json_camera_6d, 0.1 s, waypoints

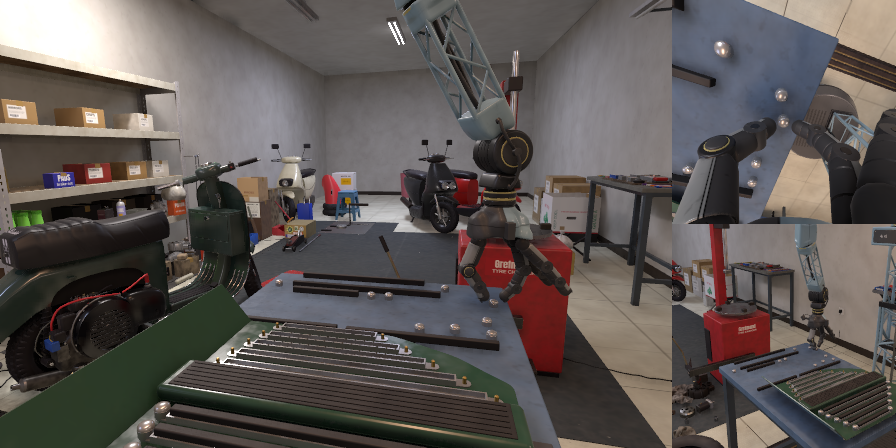R 321 136 814, 2 98 18, 100 -2 -1, 20, tips 0 -23 175, 30 124 158, 0 21 178, -30 124 157. Camera 1142, -2 -98 -18
{"arm": {"position": [0.321, 0.136, 0.814], "rotation": [0.010, -0.181, 0.983, 1.000, -0.018, -0.014], "gripper": 0.020, "thumb": [0.000, -0.023, 0.175], "index": [0.030, 0.124, 0.158], "middle": [0.000, 0.021, 0.178], "ring": [-0.030, 0.124, 0.157]}}

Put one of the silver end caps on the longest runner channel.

{"arm": {"position": [0.321, 0.143, 0.815], "rotation": [0.008, -0.186, 0.982, 1.000, -0.021, -0.013], "gripper": 0.020, "thumb": [0.000, -0.024, 0.176], "index": [0.030, 0.125, 0.156], "middle": [0.000, 0.021, 0.177], "ring": [-0.030, 0.125, 0.156]}}
